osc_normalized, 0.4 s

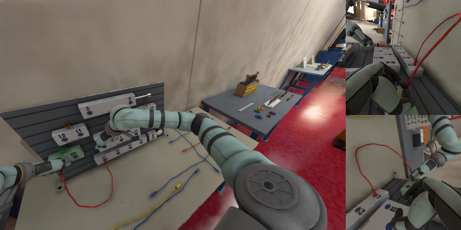R 546 -59 232, 58 -14 -80, 0 99 -17, 12, tips 15 22 90, 14 57 91, 5 36 62. L 586 128 163, 57 -4 -82, 2 100 -4, 1, tips 17 -28 90, 16 -46 91, 5 -37 55. Base. Head -38 31. Camera 104 -55 637, 64 -52 -57, -61 -79 5

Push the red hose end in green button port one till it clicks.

[-0.002, -0.002, 0.001, 0.000, 0.000, 0.000, 0.70, 0.000, 0.000, 0.000, 0.000, 0.000, 0.000, 0.000, 0.000, 0.000, 0.047, 0.008, -0.001, 0.000, 0.000, 0.000, 1.00, 0.000, 0.000, 0.000, 0.000, 0.000, 0.000, 0.000, 0.000, -0.008, 0.000, 0.000, 0.000, 0.000, 0.000]
